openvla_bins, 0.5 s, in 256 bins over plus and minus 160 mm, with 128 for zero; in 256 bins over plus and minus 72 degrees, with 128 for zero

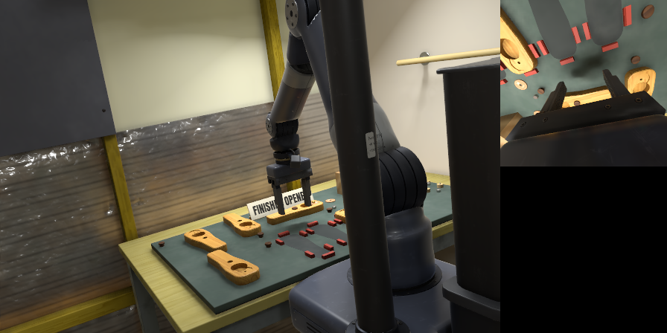R 118 104 1204, 16 96 21, -88 24 -41, 73. Base. Camera 437, -15 -97 -20

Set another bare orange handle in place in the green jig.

40 139 144 129 129 129 168 128 128 128
